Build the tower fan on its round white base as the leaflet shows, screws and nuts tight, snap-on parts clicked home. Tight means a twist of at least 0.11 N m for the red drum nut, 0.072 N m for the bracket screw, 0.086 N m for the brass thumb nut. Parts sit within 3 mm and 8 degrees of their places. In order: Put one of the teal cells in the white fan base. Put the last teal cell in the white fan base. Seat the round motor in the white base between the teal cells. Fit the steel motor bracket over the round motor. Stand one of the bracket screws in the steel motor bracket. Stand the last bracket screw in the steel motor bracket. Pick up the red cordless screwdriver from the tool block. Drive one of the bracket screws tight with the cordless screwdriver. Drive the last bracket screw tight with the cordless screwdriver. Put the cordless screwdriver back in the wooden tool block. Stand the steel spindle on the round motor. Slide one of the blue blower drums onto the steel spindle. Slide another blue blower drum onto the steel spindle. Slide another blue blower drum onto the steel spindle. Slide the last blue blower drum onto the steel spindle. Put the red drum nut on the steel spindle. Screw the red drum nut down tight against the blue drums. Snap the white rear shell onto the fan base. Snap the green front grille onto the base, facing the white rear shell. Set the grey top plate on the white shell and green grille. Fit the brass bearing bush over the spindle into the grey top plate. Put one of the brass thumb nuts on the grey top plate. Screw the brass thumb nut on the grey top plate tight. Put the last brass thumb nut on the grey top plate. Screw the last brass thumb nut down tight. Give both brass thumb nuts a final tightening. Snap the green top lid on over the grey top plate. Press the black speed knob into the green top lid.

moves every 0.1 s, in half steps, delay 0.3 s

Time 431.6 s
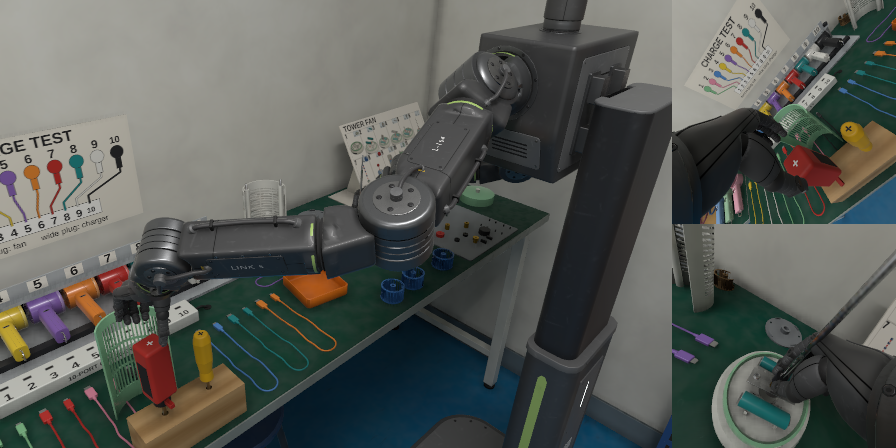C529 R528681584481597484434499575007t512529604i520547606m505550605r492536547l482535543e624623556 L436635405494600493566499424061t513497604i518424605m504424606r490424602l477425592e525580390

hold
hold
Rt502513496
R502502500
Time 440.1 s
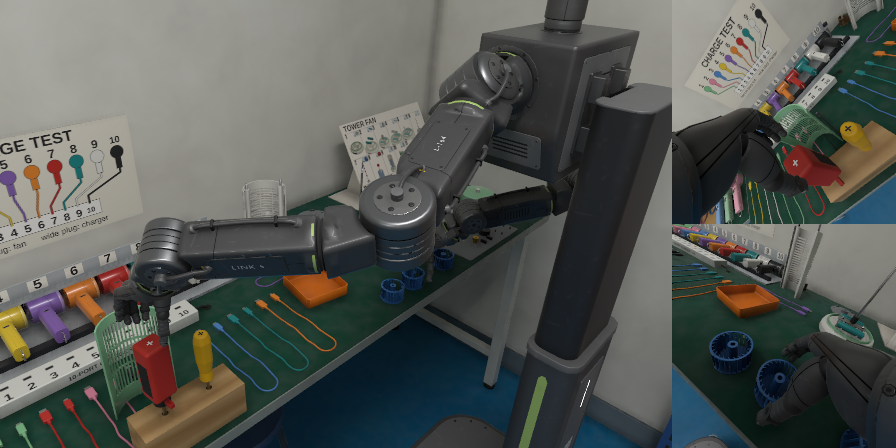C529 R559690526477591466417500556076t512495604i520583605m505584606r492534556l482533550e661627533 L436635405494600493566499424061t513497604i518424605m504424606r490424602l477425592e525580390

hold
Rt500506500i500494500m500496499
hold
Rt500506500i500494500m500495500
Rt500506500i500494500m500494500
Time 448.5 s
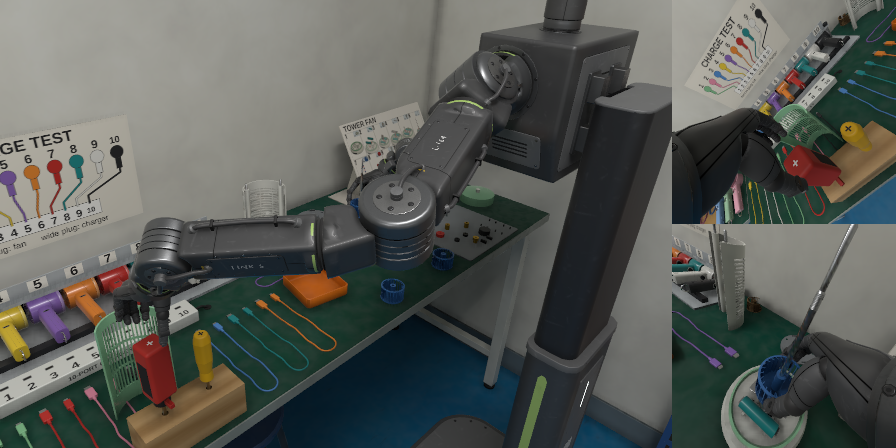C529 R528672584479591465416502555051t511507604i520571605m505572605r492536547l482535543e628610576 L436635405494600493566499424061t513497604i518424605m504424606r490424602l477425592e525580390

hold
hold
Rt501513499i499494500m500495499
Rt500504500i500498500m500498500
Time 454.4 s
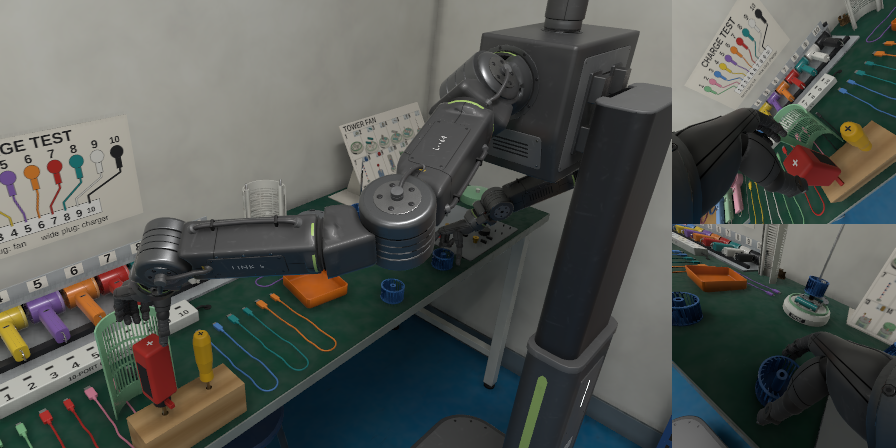C529 R583691549477591466417500556076t512495604i520584605m505583605r492534555l482533550e678614552 L436635405494600493566499424061t513497604i518424605m504424606r490424602l477425592e525580390

R504498502t500505500i500495500m500495500
Rt500505500i500495500m500495500
Rt500505500i500495500m500495500
Rt500505500i500495500m500495500
Rt500505500i500495500m500495500
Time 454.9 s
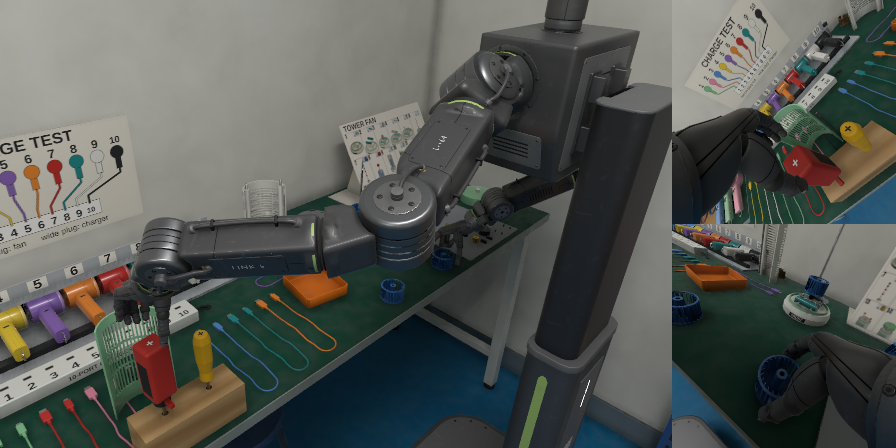C529 R583692549477591466417500556068t512499605i520580605m505580605r492534555l482533550e678614552 L436635405494600493566499424061t513497604i518424605m504424606r490424602l477425592e525580390

Rt500505500i500495500m500495500
Rt500504500i500495500m500495500
Rt500501500i500499500m500495500
Rm500499500
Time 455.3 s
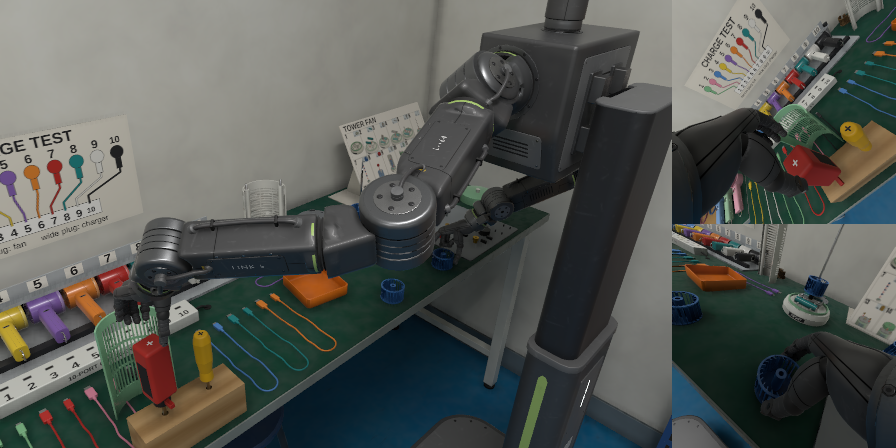C529 R584691549477591466417500556056t512505605i520574605m505574605r492534555l482533550e678614552 L436635405494600493566499424061t513497604i518424605m504424606r490424602l477425592e525580390

Rt501508500i500497500m500498500
Rt501515499i500494500m500496499r500500498l501500498
Rt501517499i500492500m500493499
Rt500515499r500500497
Rt500516499i499491500m500491499l500500498
Rr500500498
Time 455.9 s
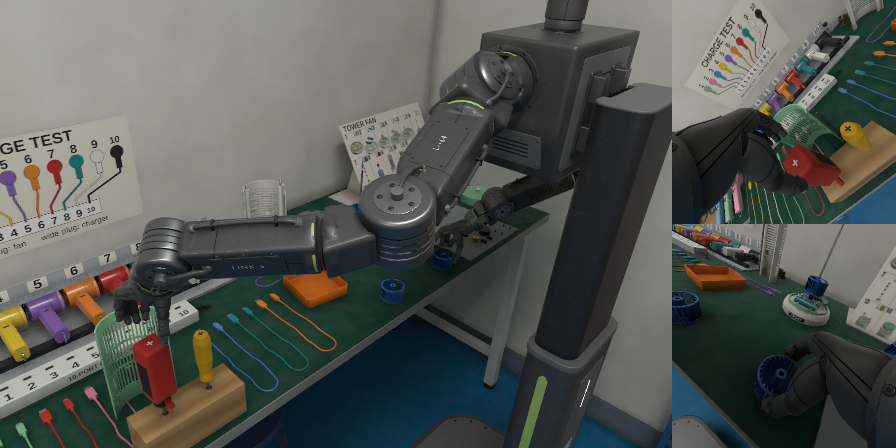C529 R584691549477591466417500556052t513507604i520572605m505572605r492534554l482533549e678614552 L436635405494600493566499424061t513497604i518424605m504424606r490424602l477425592e525580390

Rr500500498l500500498
hold
Rt501516498r500500498l500501498
R502496500
R502482500
R502460500r500501498l500501498
R498432502
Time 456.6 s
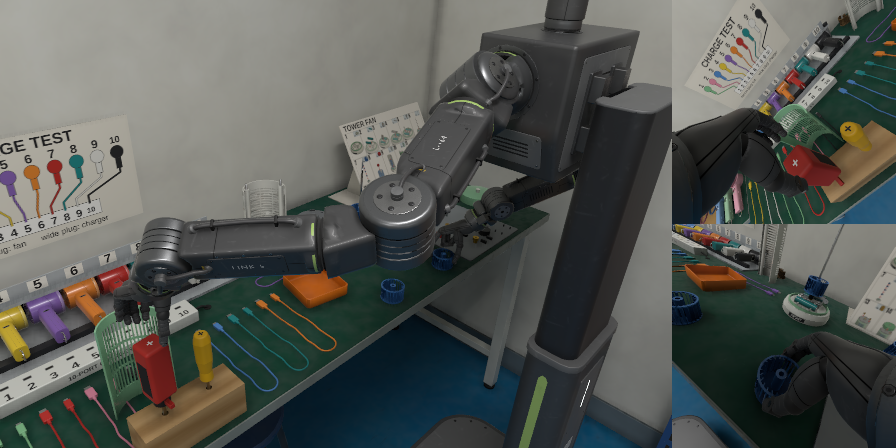C529 R584691549477591466417500556051t512507605i520571606m505571605r492534550l482533545e678614552 L436635405494600493566499424061t513497604i518424605m504424606r490424602l477425592e525580390

R493406505
R482386512e515464546
R472374519r499501499l500501500
R465368524
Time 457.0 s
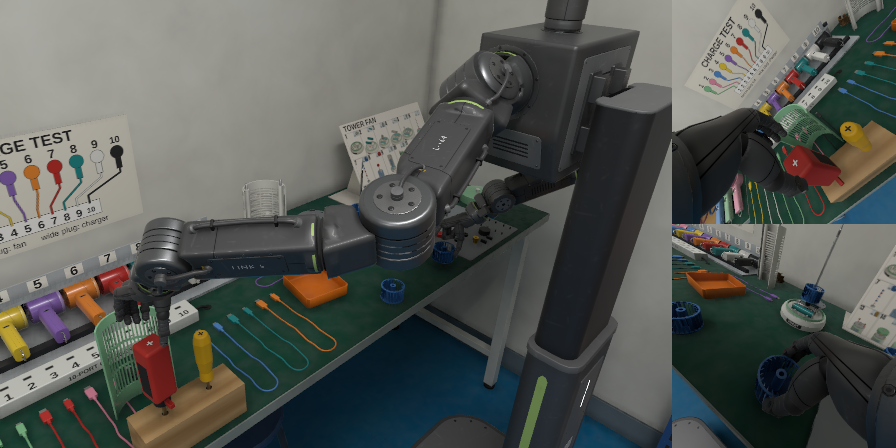C529 R583684549477591466417500556051t512507604i520571606m505571605r492534548l482535543e680612553 L436635405494600493566499424061t513497604i518424605m504424606r490424602l477425592e525580390

R461364526
R461362526
R461362526
R461364526
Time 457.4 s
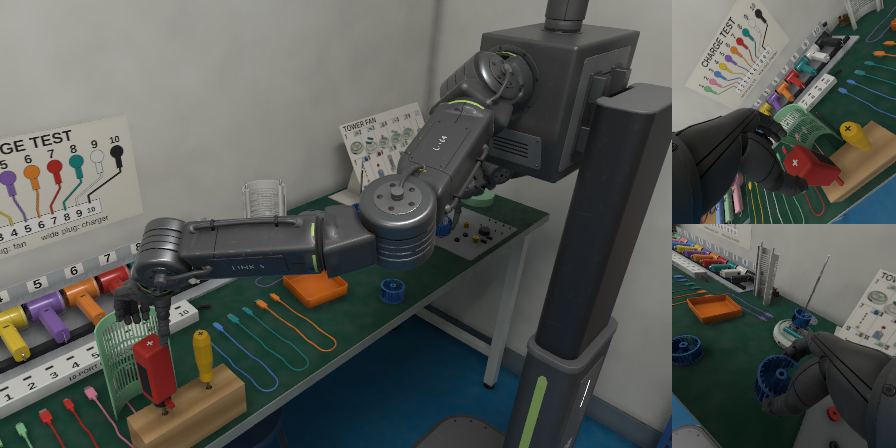C529 R579664552477592467417500556051t512507604i520571606m505571605r491535547l482535543e681607561 L436635405494600493566499424061t513497604i518424605m504424606r490424602l477425592e525580390

R461364526
R459370527
R454378531
R439402541
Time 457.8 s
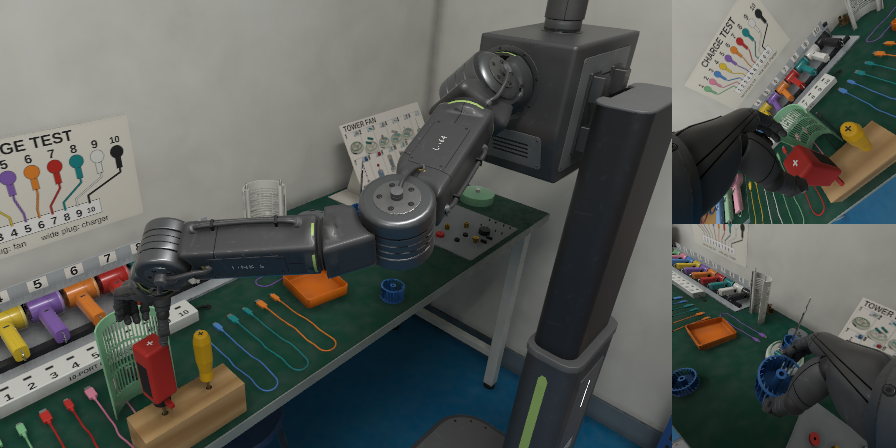C529 R572642557477591467417500556051t512507604i520571606m505571605r491535547l482536543e677604569 L436635405494600493566499424061t513497604i518424605m504424606r490424602l477425592e525580390

R423428551
R404458561
R391478570
R384490575
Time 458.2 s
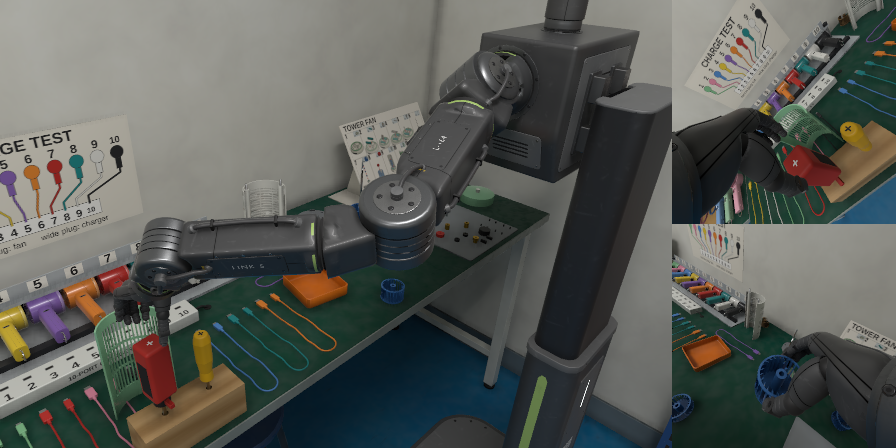C529 R563623562478591466417500556051t512507604i520571606m505571605r491535547l482536543e667603577 L436635405494600493566499424061t513497604i518424605m504424606r490424602l477425592e525580390

R382496577
R389502573
R398510566
R426528548
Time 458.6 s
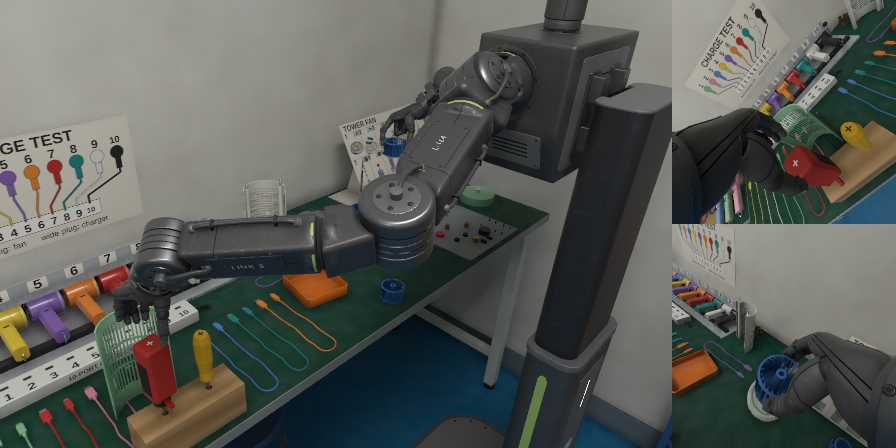C529 R545620573478591466417501555051t512507604i520571606m505571605r491535547l482536543e648604582 L436635405494600493566499424061t513497604i518424605m504424606r490424602l477425592e525580390

R456542529
R482538514
hold
hold
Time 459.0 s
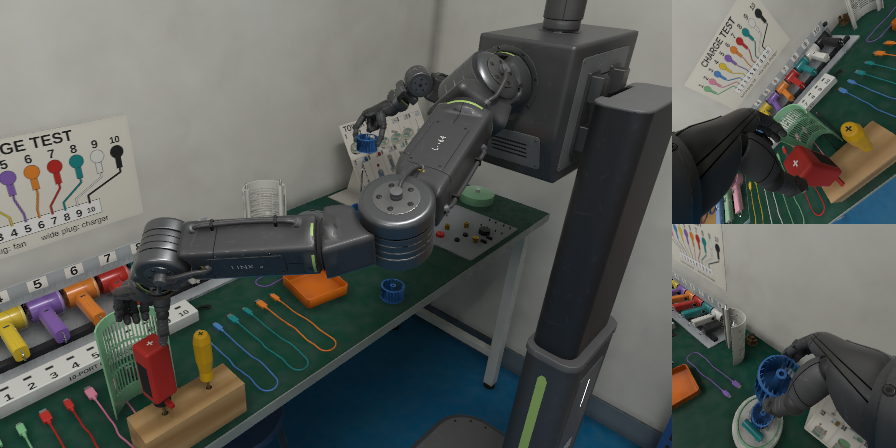C529 R529622583478591465416501555051t512507604i520571606m505571605r491535547l482536543e632604583 L436635405494600493566499424061t513497604i518424605m504424606r490424602l477425592e525580390

hold
hold
hold
R504502500t502516499r500501500
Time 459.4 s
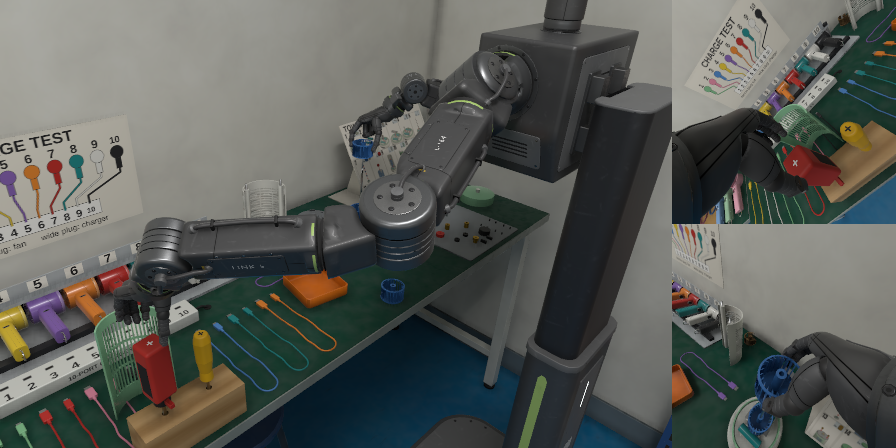C529 R528626584478591466417500555051t512507604i520571606m505571605r491535547l482536543e630605582 L436635405494600493566499424061t513497604i518424605m504424606r490424602l477425592e525580390

R504506500e502496504
R504510500502500500500
R504512500
R504512500
R504512500
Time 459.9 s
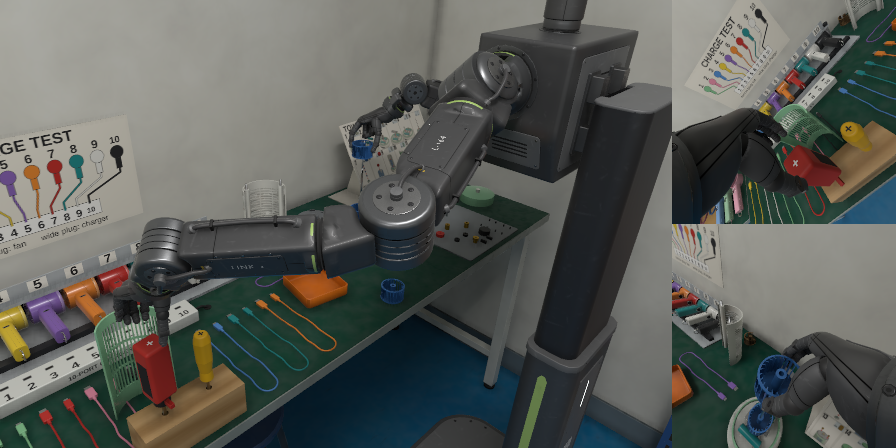C529 R528626584477591466417500556051t513507605i520571606m505571605r491536547l482536543e631605582 L436635405494600493566499424061t513497604i518424605m504424606r490424602l477425592e525580390

R504512500
hold
hold
hold
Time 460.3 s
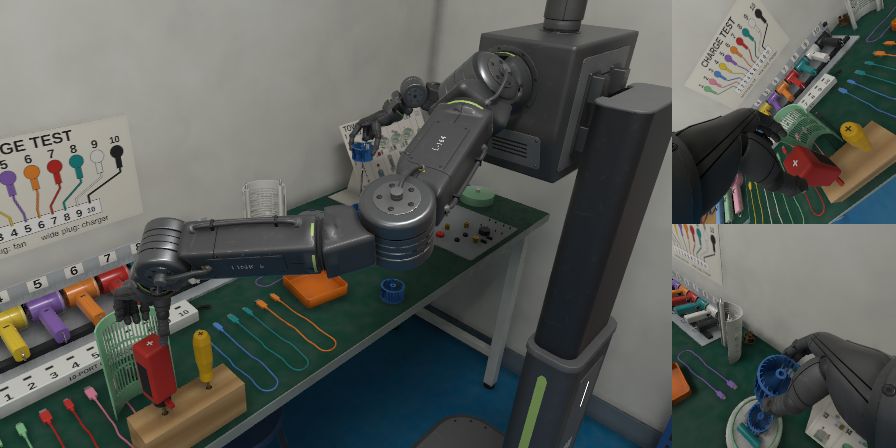C529 R528628585477592467417500556051t513507605i520571606m505571605r491536547l482536543e631605582 L436635405494600493566499424061t513497604i518424605m504424606r490424602l477425592e525580390

hold
hold
hold
R504498498t500517498i499492499
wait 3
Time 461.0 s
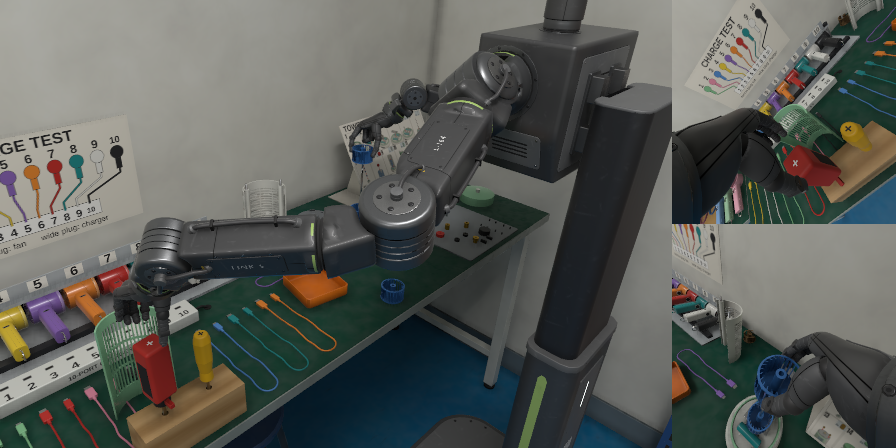C529 R528630585477592467417500556051t513507605i520571606m505571605r491536547l482536543e631605581 L436635405494600493566499424061t513497604i518424605m504424606r490424602l477425592e525580390

R504534498
R504570498
R504596498
R504606500
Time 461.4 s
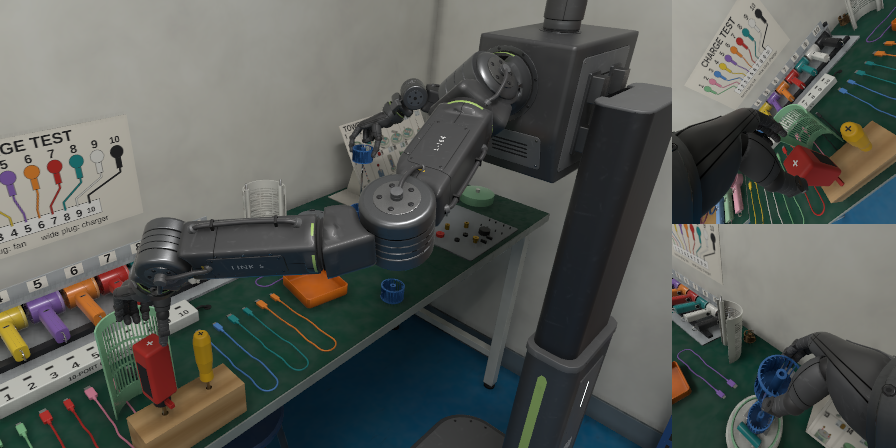C529 R528629584477592467417500556051t513507605i520571605m505571605r491536547l482536543e632605581 L436635405494600493566499424061t513497604i518424605m504424606r490424602l477425592e525580390

R504608500500500500500
R504610500
R504608498
R504600498
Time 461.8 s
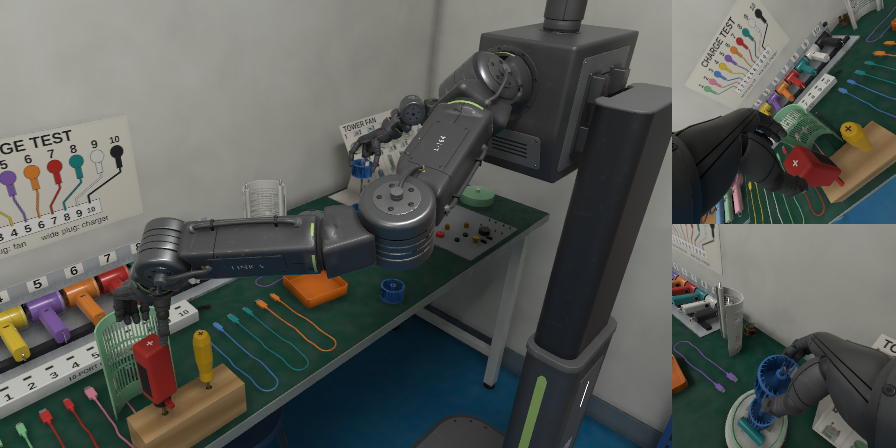C529 R528642584478592467417500555051t513507604i520571605m505571605r491536547l482536543e632609578 L436635405494600493566499424061t513497604i518424605m504424606r490424602l477425592e525580390

R504574500
R504546500
R502522500
hold
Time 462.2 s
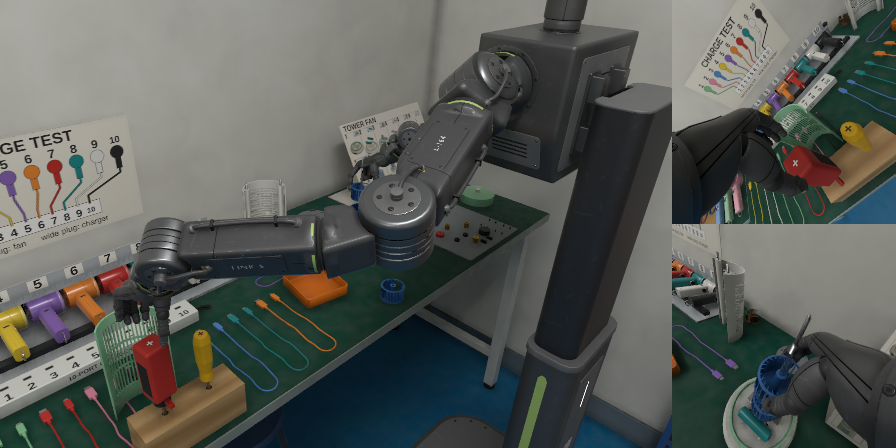C529 R528660584478592466417500555051t513507604i520571605m505571605r491536547l482536543e631613573 L436635405494600493566499424061t513497604i518424605m504424606r490424602l477425592e525580390

hold
hold
hold
Rt500512499i499494500m500494499
